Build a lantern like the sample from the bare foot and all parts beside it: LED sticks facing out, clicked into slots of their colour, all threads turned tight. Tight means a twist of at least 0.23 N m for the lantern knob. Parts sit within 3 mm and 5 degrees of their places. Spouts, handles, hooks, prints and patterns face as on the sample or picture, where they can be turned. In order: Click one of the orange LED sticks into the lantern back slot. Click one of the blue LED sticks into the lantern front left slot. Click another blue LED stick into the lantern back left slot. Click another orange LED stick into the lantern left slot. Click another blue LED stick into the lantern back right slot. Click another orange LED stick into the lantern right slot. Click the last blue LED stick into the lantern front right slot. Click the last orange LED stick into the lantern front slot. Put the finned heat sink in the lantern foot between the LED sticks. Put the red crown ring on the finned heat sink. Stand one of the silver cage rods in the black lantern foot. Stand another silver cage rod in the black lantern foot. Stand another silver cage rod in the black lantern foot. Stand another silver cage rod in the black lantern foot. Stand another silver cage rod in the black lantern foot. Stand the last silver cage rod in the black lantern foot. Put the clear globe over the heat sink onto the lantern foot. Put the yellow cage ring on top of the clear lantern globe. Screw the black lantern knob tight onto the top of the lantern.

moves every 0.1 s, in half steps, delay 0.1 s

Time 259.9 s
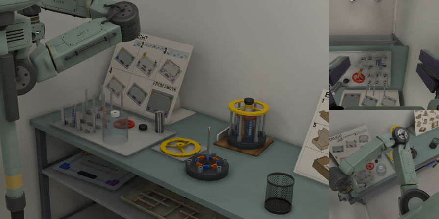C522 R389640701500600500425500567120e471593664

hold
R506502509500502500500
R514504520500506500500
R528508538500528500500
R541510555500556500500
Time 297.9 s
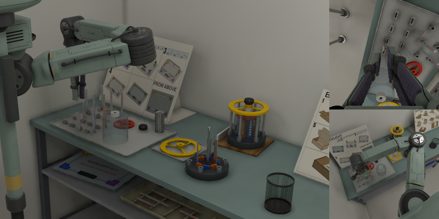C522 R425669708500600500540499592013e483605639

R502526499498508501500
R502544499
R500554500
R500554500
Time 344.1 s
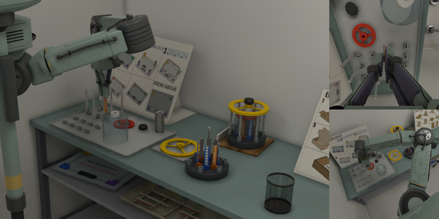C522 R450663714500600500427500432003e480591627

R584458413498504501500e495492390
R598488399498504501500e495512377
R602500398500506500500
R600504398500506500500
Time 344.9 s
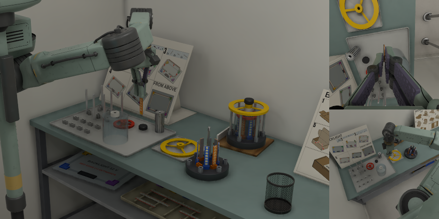C522 R490656673499600500422500438003e473595585

R598502399500506500500
R600502398500506500500
R598502399497504499500
R597502402499504498500
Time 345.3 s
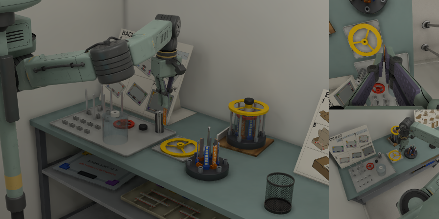C522 R510656653499600501420499441003e467599573

R593502408499504498500
R578504420499504498500
R563502436
R543500457
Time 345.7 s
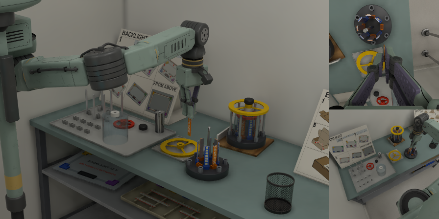C522 R525657637499600501418500442003e465601569

R528500474
R515502488
R505500496
hold
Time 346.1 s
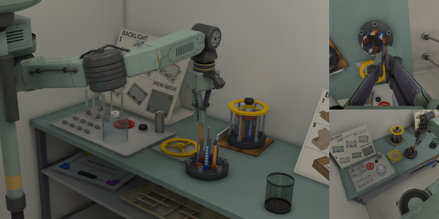C522 R530657632500600501418500442003e465601569

hold
R498512501
R498526501
R498548501e505530496
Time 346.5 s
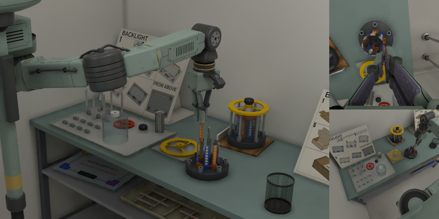C522 R530658632500600500418500442003e465602569

R500560500
R500564500
R500556500
R500544500
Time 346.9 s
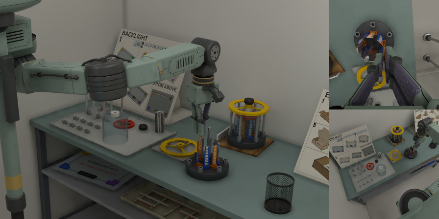C522 R530670632500600500418500442003e466609568

R500534500
R500524500
R500520500
R500518500
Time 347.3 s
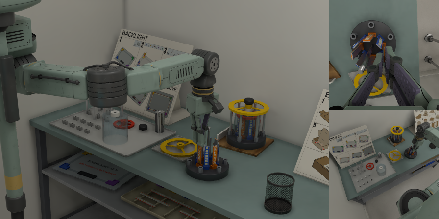C522 R530677632500600501418500442003e467612568

R500518500
R500520500
R500522500
R500520500
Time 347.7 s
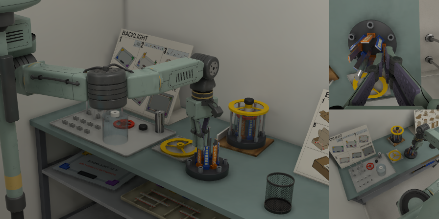C522 R530679632500600501418500442003e467613568

hold
R500514500
R499508498
R499502498
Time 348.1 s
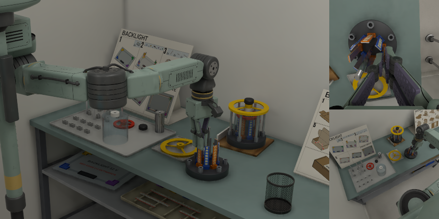C522 R530679632500600501418500442003e467613568

R499498498
R500496500
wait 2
R500496500500500500510
R500496500500500500503
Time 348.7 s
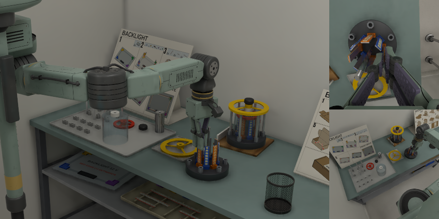C522 R530679632500600501418500442003e467613568

R499490498
R499480498
R494466513
R484456536
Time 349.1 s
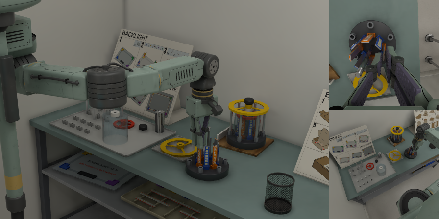C522 R530676632500600501418500442008e466610568

R471460569500502500500
R459476598
R451492620499504503500
R448498626
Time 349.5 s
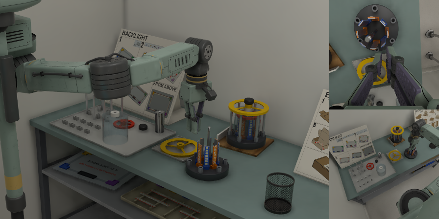C522 R523669648500600500418500443008e471606576

R450498623500504500500e540502575
R450500623502504499500e536504576
R448500626502504499540
R449500627500504500500
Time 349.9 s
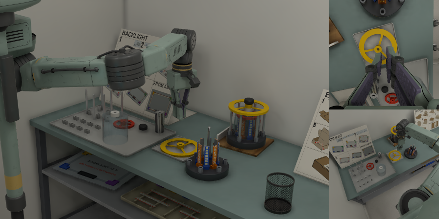C522 R513669673499600500416500446008e479606592

R451498622500504500500
R454500613500504500500
R460500600
R465500585502502499500
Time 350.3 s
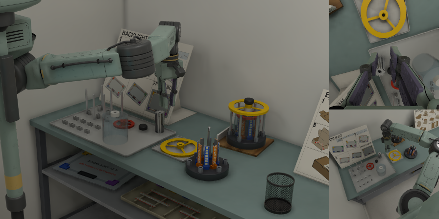C522 R503669698500600499414499448031e483605613

R475498562
R482498541
R492500523
R497500510
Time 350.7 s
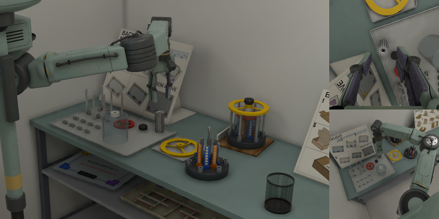C522 R498668710500600500414500449048e484604621

R501500502
hold
hold
R499512498
R501524497
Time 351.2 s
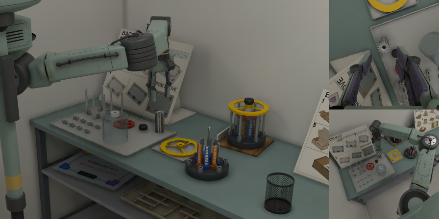C522 R498669710500600500414500449048e484605621

R502540499
R502550499
R500548500
R500540500
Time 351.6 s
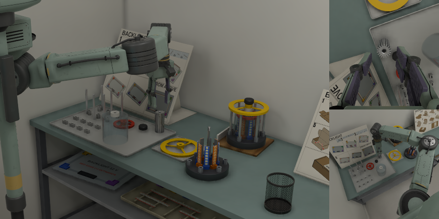C522 R498678710500600500414500449048e485609621

R500526500
R500518500
hold
hold
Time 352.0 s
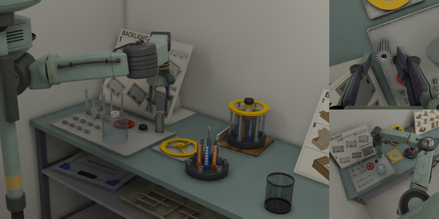C522 R498682710500600500414500449048e485611621

hold
R500500500500500500476
hold
hold
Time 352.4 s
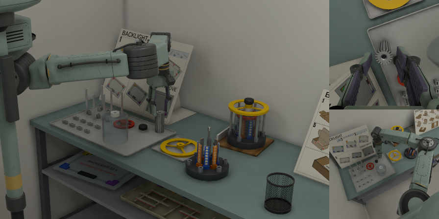C522 R498682710500600500414500449042e485611621

hold
hold
hold
hold
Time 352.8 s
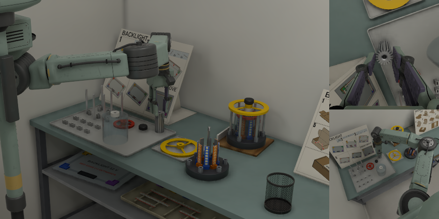C522 R498682710500600500414500449033e485611621

hold
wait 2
R500486500
R501470497
R506446487e497480486
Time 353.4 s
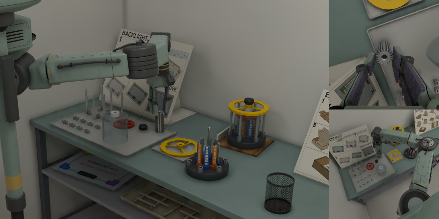C522 R498680710500600500414500449032e485610621

R514430471
R532426440500498500500
R547432413500496500500
R554442397500496500500
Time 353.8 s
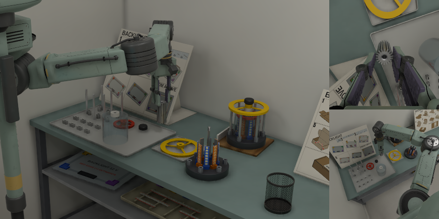C522 R503667702500600500415500448032e483604611

R556444392498496501500
R555446394498494501500
R557446394498494501500
R557444394500494500500e474486433
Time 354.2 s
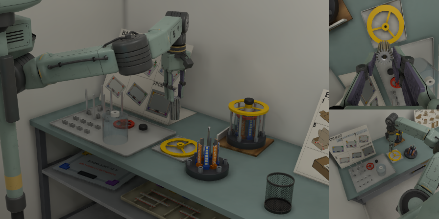C522 R514656680500600500417500445032e478599595

R555446394500496500500e475490443
R557446394499496498500
R554446397498496501500
R553448400498494501500
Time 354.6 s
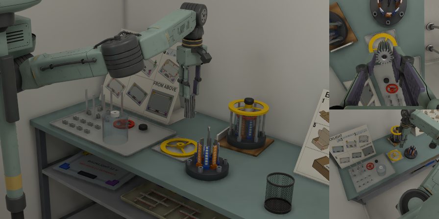C522 R526645658500600501418500442032e473596584

R549458406
R540480422499498498500
R533498437
R519516467
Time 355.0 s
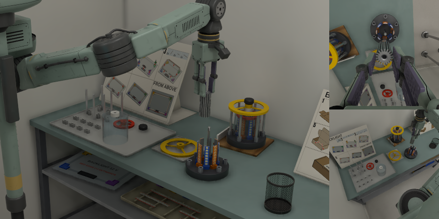C522 R536638639500600500420500440032e470595579

R509522486
R501516497
hold
hold
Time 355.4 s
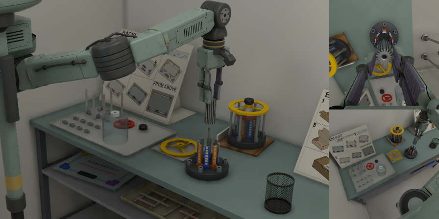C522 R537641637500600500420500440032e470597578

hold
R501506502
R499514503
R499518503
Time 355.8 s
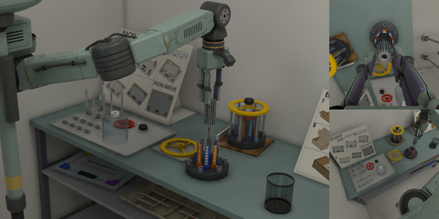C522 R537643637500600500420500440032e470597578

R500514500
R500512500
R500512500
R500508500
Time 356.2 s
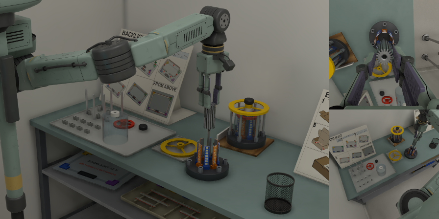C522 R537646637500600500420500440032e470599578

hold
hold
R500512500
R500526500
R500544500
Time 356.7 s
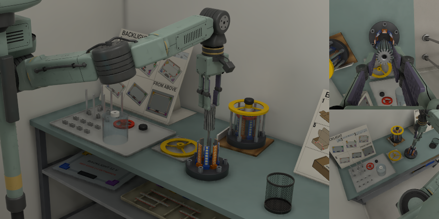C522 R537648637500600500420500440032e470600577

R500556500
R500564500
R500566500
R500564500
